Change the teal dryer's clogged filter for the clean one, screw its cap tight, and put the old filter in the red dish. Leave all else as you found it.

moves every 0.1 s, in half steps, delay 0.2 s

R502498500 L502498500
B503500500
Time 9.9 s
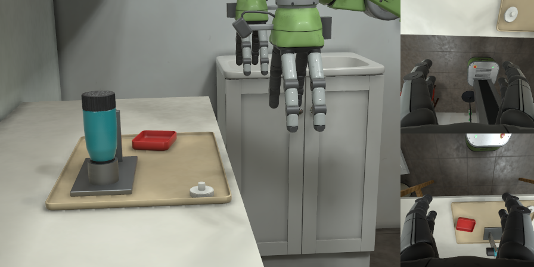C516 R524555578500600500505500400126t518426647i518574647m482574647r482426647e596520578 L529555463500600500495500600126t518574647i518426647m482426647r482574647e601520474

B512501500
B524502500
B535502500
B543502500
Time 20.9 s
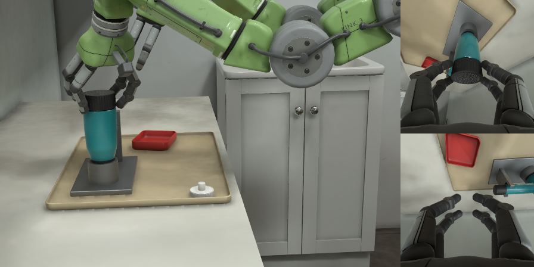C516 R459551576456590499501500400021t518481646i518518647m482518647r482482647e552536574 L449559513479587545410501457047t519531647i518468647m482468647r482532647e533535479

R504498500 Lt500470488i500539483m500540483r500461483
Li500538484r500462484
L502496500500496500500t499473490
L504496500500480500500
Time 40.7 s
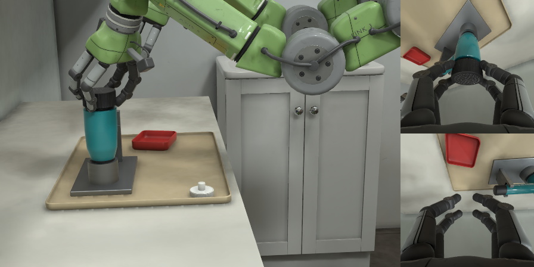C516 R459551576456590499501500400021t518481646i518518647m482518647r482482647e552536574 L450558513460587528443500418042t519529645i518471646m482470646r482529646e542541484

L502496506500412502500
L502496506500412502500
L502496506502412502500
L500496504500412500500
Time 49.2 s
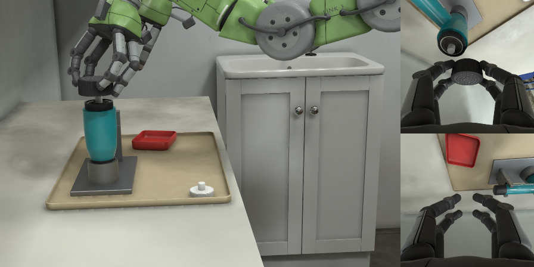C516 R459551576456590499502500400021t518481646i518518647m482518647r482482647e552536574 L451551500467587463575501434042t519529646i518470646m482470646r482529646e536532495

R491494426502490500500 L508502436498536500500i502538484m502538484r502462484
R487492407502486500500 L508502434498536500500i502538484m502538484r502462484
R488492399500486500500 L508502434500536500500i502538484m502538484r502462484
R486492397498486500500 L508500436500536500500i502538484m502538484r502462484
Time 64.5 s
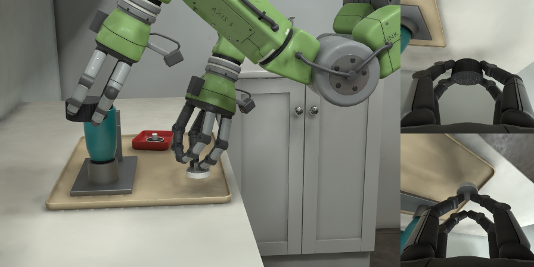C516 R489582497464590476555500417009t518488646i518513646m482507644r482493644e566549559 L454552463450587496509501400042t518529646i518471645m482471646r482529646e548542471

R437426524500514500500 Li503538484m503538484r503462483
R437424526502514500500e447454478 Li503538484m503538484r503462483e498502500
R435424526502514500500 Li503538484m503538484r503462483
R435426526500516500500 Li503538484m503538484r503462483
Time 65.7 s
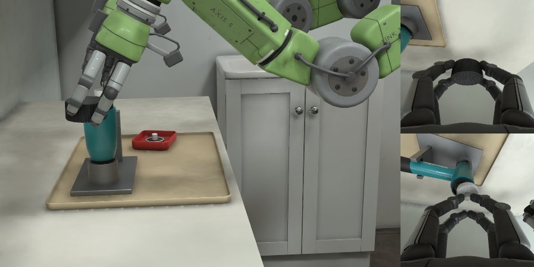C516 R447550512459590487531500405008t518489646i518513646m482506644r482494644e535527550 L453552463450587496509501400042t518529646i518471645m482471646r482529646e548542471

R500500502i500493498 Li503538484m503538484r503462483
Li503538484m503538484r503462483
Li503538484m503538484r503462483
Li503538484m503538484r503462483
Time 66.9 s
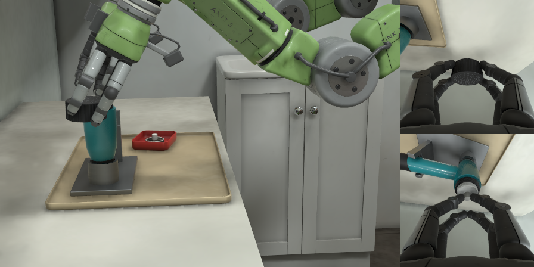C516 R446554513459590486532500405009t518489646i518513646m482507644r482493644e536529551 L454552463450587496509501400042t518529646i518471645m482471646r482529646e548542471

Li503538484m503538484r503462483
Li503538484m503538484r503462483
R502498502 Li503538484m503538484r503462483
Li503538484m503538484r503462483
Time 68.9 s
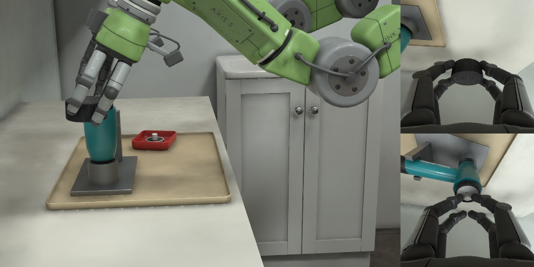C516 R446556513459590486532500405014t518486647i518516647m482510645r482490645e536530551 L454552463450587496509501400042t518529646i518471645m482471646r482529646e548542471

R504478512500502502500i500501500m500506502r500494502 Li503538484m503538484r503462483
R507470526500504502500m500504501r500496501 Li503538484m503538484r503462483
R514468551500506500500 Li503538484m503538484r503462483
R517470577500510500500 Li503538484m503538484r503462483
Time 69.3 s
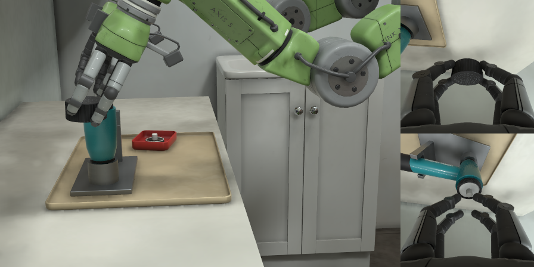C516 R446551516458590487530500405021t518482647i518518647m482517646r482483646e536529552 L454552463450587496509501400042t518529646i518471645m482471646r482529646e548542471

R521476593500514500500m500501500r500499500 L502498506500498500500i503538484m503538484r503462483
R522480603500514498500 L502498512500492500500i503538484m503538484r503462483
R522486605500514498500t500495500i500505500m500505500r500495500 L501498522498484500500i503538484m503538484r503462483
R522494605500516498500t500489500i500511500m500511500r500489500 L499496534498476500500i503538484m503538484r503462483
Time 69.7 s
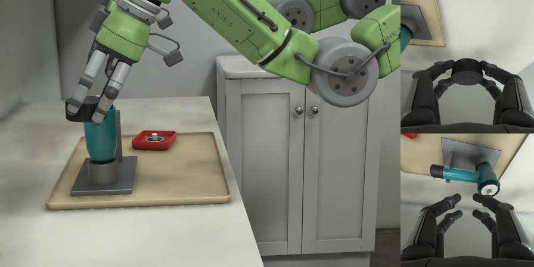C516 R450546534457590490522500402021t518482647i518518647m482518646r482482646e540530560 L454552464451587495511501401042t518529646i518471645m482471646r482529646e547542472

R522504605502516500500t500485500i500515500m500515500r500485500 L499496542500470500500i503538484m503538484r503462483
R522514605502514500500t500483500i500517500m500518500r500482500 L498496546500468498500i503538484m503538484r503462483
R522520603500514498500t500483500i500518500m500518500r500482500e529512535 L498496548500466498500i503538484m503538484r503462483e487494518
R523522597500514498500t500483500i500519500m500519500r500481500 L498496548502466500500i503538484m503538484r503462483
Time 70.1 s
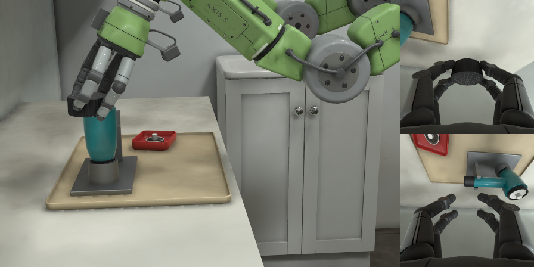C516 R455547557456590495511500401051t518466647i518533647m482533647r482467647e546534569 L453552472454587484532500405042t518529646i518471645m482471646r482529646e545541478

R519518581502512500500t500483500i500519500m500518500r500482500 L496496546500466498500i503538484m503538484r503462483
R514512557502508500500t500482500i500518500m500518500r500482500 L496496546500466498500i503538484m503538484r503462483
R507506530502506500500t500482499i500518499m500518499r500482499 L498496546502466500500i503538484m503538484r503462483
R504502510t500483499i500518499m500518499r500482499 L498496544502468500500i503538484m503538484r503462483
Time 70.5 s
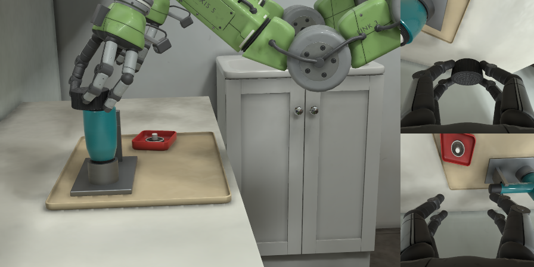C516 R458551575456590498503500400097t518443647i518556648m482555647r482444647e551536574 L452551482460588473556500417042t518529646i518471645m482471646r482529646e541538485

Rt500490500m500513500 L496498544502468498500i503538484m503538484r503462483
R502498498500500500500t500495500m500507500r500493500 L496498544502466498500i503538484m503538484r503462483
Rt500498500 L498496546500466500500i503538484m503538484r503462483
L498494546500466500500i503538484m503538484r503462483
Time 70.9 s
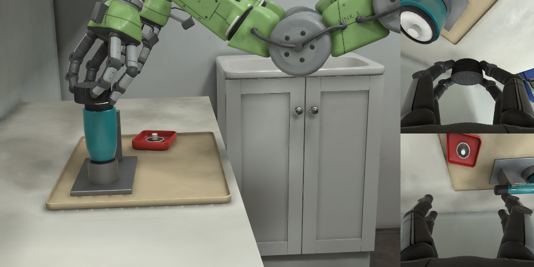C516 R458551576456590500501500400126t518427647i518574646m482574646r482426646e551536575 L451551492469588465575500434042t518529646i518471645m482471646r482529646e535532492

L498496546502470500500i503538484m503538484r503462483
L498498550502476500500i503538484m503538484r503462483
L498500554502484500500i503538484m503538484r503462483
L498502556502492500500i503538484m503538484r503462483
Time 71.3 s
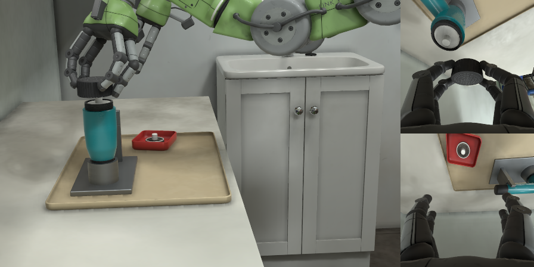C516 R458551577456590500501500400126t518425647i518574646m482574647r482426646e551536575 L450551502478588459588500453042t518529646i518471645m482471646r482529646e530525500

L498508552i503538484m503538484r503462483
L499512540i503538484m503538484r503462483
L501514522i503538484m503538484r503462483
L502512508i503538484m503538484r503462483
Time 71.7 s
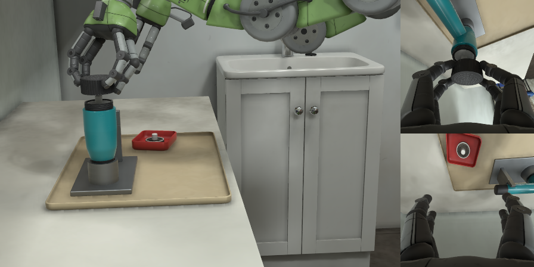C516 R458551577456590500501500400126t518425647i518574646m482574647r482426646e551536575 L449553514480589458590500456042t518529646i518471645m482471646r482529646e528522506

L502508500i503538484m503538484r503462483
Li503538484m503538484r503462483
Li503538484m503538484r503462483
Li503538484m503538484r503462483
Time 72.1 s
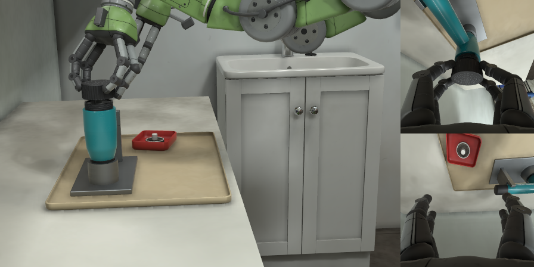C516 R458551577456590500501500400126t518425647i518574646m482574647r482426646e551536575 L449555515479589459590500456042t518529646i518471645m482471646r482529646e528522507

Li503538484m503538484r503462483
Li503538484m503538484r503462483
L504498496i503538484m503538484r503462483
R502498496 L504496494i503538484m503538484r503462483
R502498494 Li503538484m503538484r503462483
Li503538484m503538484r503462483
Li503538484m503538484r503462483
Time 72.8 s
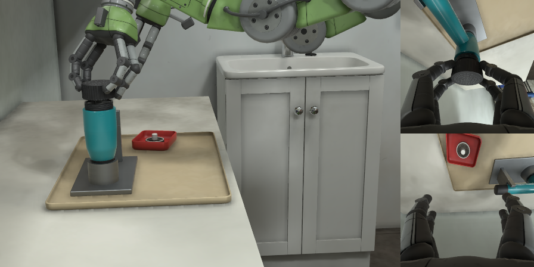C516 R458551576456590500501500400126t518425647i518574646m482574647r482426646e551536574 L449555515479589459590500456042t518529646i518471645m482471646r482529646e528522506

Li503538484m503538484r503462483
L504500498498500502500i503538484m503538484r503462483
L504506502488498506500i503538484m503538484r503462483
L504512504478498509500i503538484m503538484r503462483
L504510504484500507500i503538484m503538484r503462483
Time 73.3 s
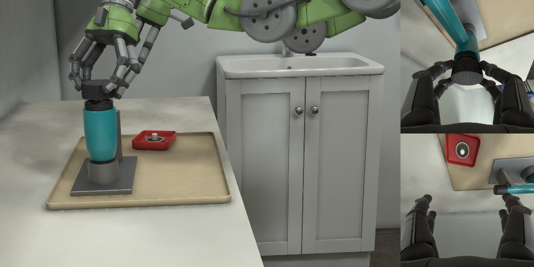C516 R458551576456590500501500400126t518425647i518574646m482574647r482426646e551536574 L449555514478588457590501456042t518529646i518471645m482471646r482529646e529523507

L504506502i503538484m503538484r503462483
L500502494504500498500i503538484m503538484r503462483
L500502490512502494500i503538484m503538484r503461483
L500502492516506493500i503538484m503538484r503461483
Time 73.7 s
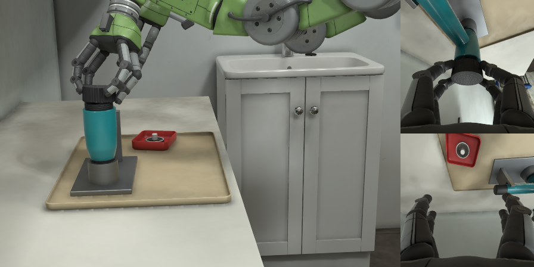C516 R458551576456590499501500400126t518425647i518574646m482574647r482426646e551536574 L450557515476583449590500456042t518529646i518471645m482471646r482529646e529524509

L502502494514514494500i503538484m503538484r503462483
L504500496508524496500i503538484m503538484r503461482
R504498500 L506502498502534498500i503538484m503538484r503461483
L506502498500540500500i503538484m503538484r503461483
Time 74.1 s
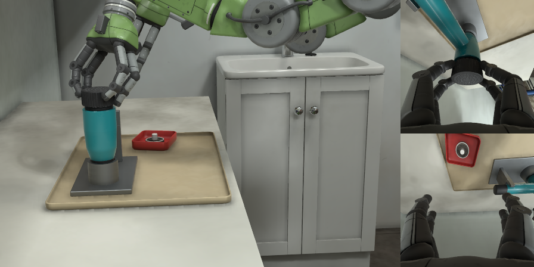C516 R458551576456590500501500400126t518425647i518574646m482574647r482426646e551536574 L449558514476588460586500450042t518529646i518471645m482471646r482529646e530526505

L506502496500546500500i503538484m503538484r503461483
L506502494500562500500i503538484m503538484r503461483
L506502494500578500500i503538484m503538484r503462483
L506502492500584500500i503538484m503538484r503462483
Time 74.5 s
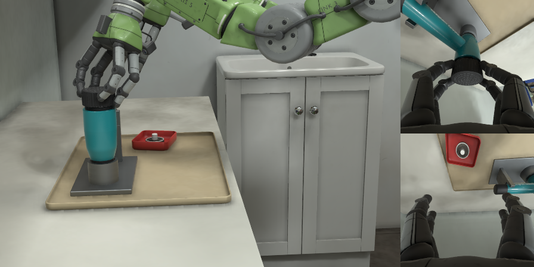C516 R458551576456590499501500400126t518425647i518574646m482574647r482426646e551536574 L449558514464588470565501424042t518529646i518471645m482471646r482529646e537534500

L504502492500584500500i503538484m503538484r503461483
L502502494498584500500i503538484m503538484r503462483
L502502494500586500500i503538484m503538484r503462483
L502502492500586500500i503538484m503538484r503462483
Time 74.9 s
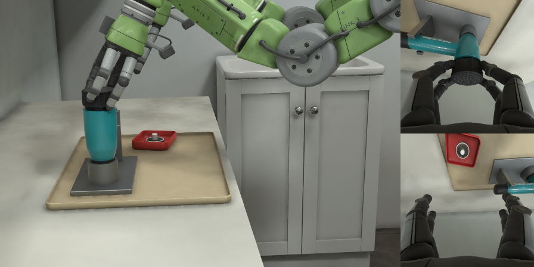C516 R459551576456590499501500400126t518425647i518574646m482574647r482426646e551536574 L450558514453588496508500400042t518529646i518471645m482471646r482529646e542541491

L500502492500584500500i503538484m503538484r503461483
L498502494500584498500i503538484m503538484r503462483
L498502494500582500500i503538484m503538484r503462483
L498502496500568500500i503538484m503538484r503462483
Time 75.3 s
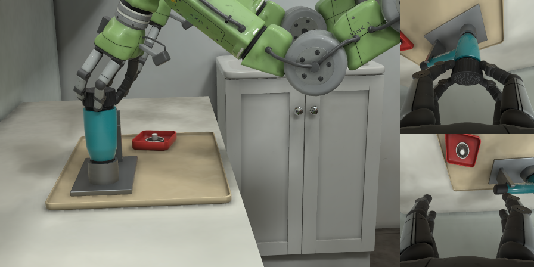C516 R458551576456590500501500400126t518425647i518574646m482574647r482426646e551536574 L450558514460588525447500415042t518529646i518471645m482471646r482529646e540540484

L500502496500552500500i503538484m503538484r503461483
L502502498500528500500i503538484m503538484r503461483
Li503538484m503538484r503461483
Li503538484m503538484r503461483
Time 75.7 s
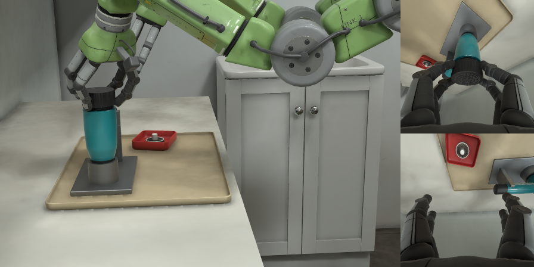C516 R458551576456590500501500400126t518425647i518574646m482574647r482426646e551536574 L449558513476588540414500448042t518529646i518471645m482471646r482529646e534535480

L502502500500500500500i503538484m503538484r503461483
Li503538484m503538484r503461483
Lt500481495i502530490m502530490r502470489
Lt500493499i501511498m501511498r501489498
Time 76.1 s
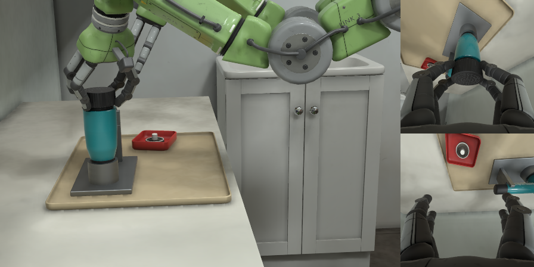C516 R458551576456590500501500400126t518425647i518574646m482574647r482426646e551536574 L449558513476588541413500450043t518530646i518470646m482470646r482530646e534535480

Lt500501500i500499500m500500501r500500501
Lt500501500m500499500r500501500
Lt500501500i500498500m500499500
Lt500501499i500498500m500498499r500501499
L504502500500494500500t500505500i500495501m500495500r500505500
L504500500500476500500t500508500i500492500m500492500r500508500
L506496502500454500500i500494500
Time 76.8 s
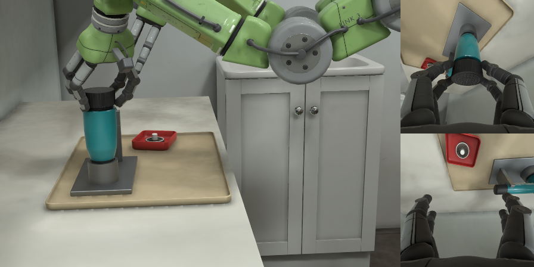C516 R458551576456590500501500400126t518425647i518574646m482574647r482426646e551536574 L449559513476588540414500449049t518533646i518467646m482467646r482533646e534536480

L506496502500428500500t500503500i500497500m500497500r500503500
L506498504500410502500
L506498506500404502500
L504498506500402502500
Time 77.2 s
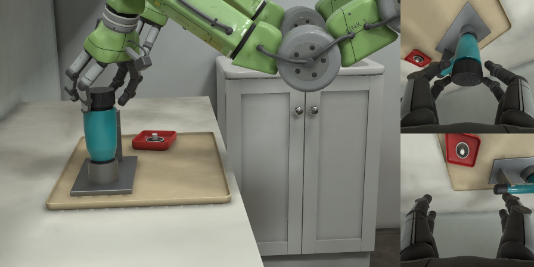C516 R458551576456590500501500400126t518425647i518574646m482574647r482426646e551536574 L449559513462588527442500419062t518540646i518461646m482461646r482539646e541541485

L502498506500400502500
L500498508500400504500
L500498508500402504500
L500496506500402502500
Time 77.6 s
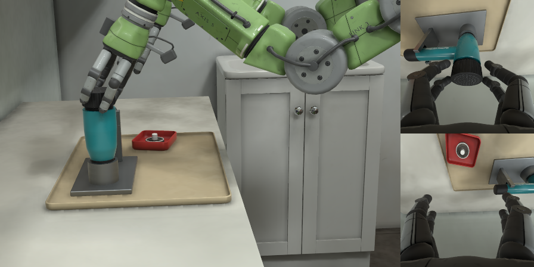C516 R458551576456590500501500400126t518425647i518574646m482574647r482426646e551536574 L450558514452588494513500401062t518540646i518461646m482461646r482539646e542540494

L498496504498402500500
L498498502498404500500t500497500i500503500m500503500r500497500
L498498502500420502500t500492500i500508500m500508500r500492500
L500496500500442502500t500488500i500512500m500512500r500488500
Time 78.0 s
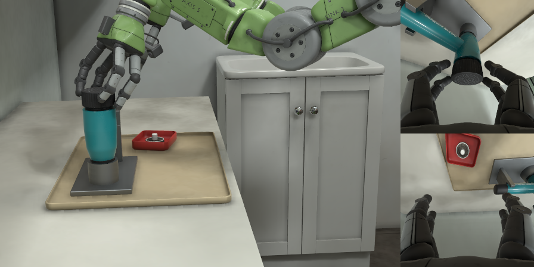C516 R458551576456590500501500400126t518425647i518574646m482574647r482426646e551536574 L449558515468587462576499436062t518539646i518461646m482461646r482539646e532528505

L502496498500470500500t500497500i500505500m500505500r500495500
Lt500489497i500517496m500517496r500483496
L502498496502498500500t500479493i500530489m500531489r500469489
Lt500472490i500539483m500539483r500460483
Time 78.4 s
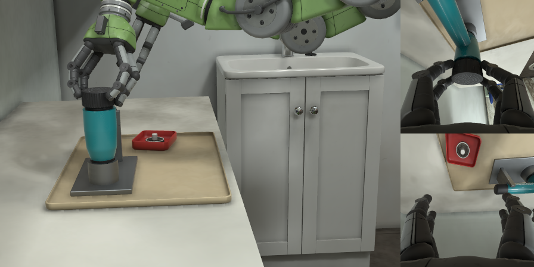C516 R458551576456590500501500400126t518425647i518574646m482574647r482426646e551536574 L449558515484586452594499467047t518532646i518469646m482468647r482532646e526520508

Lt500474491i500538484m500538484
L504496498500504502500i500537485
L504498498500522502500r500462484
L506498496500542500500
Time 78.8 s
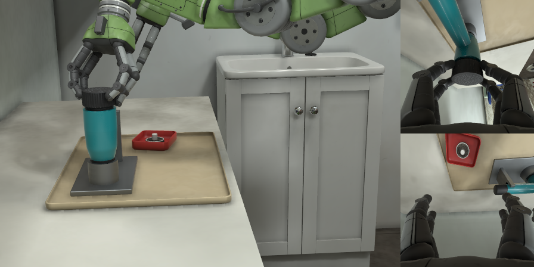C516 R458551576456590500501500400126t518425647i518574646m482574647r482426646e551536574 L449558515484587453595500468042t519529645i518471645m482471646r482530646e526521508

L508498494500564500500
L508500494498582502500
L506500492498588502500
L506500492500588500500
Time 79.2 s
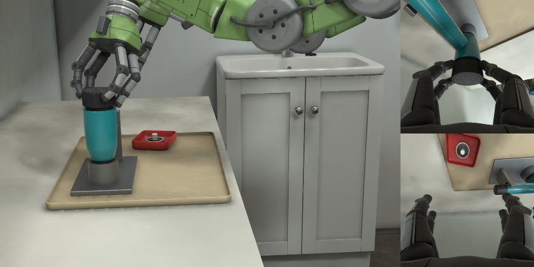C516 R458551576456590499501500400126t518425647i518574646m482574647r482426646e551536574 L449558515468587463576500435042t519529645i518471645m482471646r482530646e535532503

L504500492500588500500
L502500492500588502500
L502500492502588502500
L502498492502588500500
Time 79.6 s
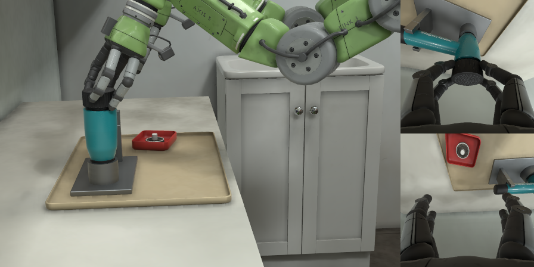C516 R458551576456590499501500400126t518425647i518574646m482574647r482426646e551536574 L450558514451587491518500402042t519529645i518471645m482471646r482530646e544541492

L500498492500590500500
L498498494500590502500
L498498494502588502500
L498498494502586500500
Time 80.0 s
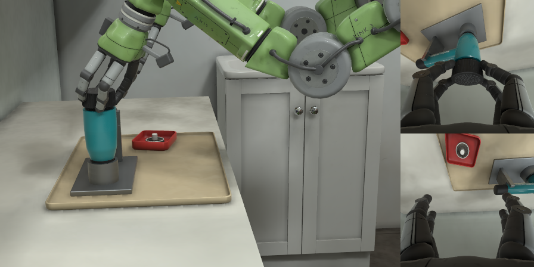C516 R458551576456590500501500400126t518425647i518574646m482574647r482426646e551536574 L449559513457587523453499412042t519529645i518471645m482471646r482530646e542541484

L498498496502572500500
L500498498502554502500t499481494i500529490m500529490r500470490
L502496500502530502500t500493499i500510498m500510498r500489498
L504496500500510500500t500501500i500499500m500499500r500501500
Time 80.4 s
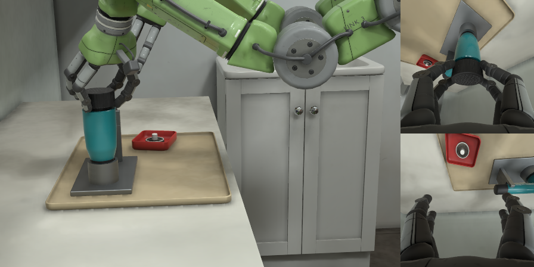C516 R458551576456590500501500400126t518425647i518574646m482574647r482426646e551536574 L449559513477587544412500453042t519529645i518471645m482471646r482530646e534535479

L504496500t500501500i500499500r500501500
Lt500501500i500499500m500499500r500501500
Lt500502500i500499500m500499500r500501500
L502498498502496500500t500506500i500494500m500494500r500505500
